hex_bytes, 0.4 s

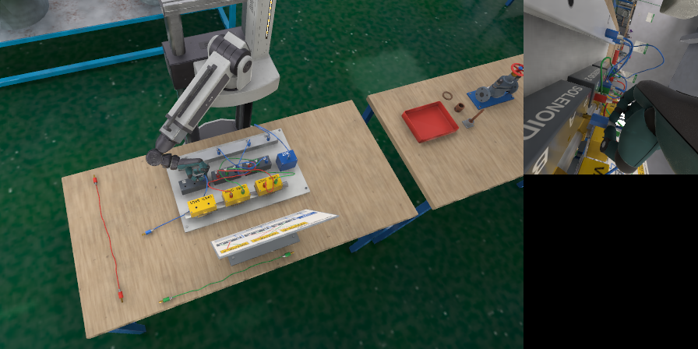R -121 1375 631, 63 41 -66, 75 -11 65, 0, tips 16 37 105, 20 55 103, 7 33 72, -8 29 64, -18 30 58. Base. Camera 2276, 8 90 43, 100 -9 0

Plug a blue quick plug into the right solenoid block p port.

815800807800800800FFF80881D7ED8067E37F28007FF7F38008008008027FF7F0800800800
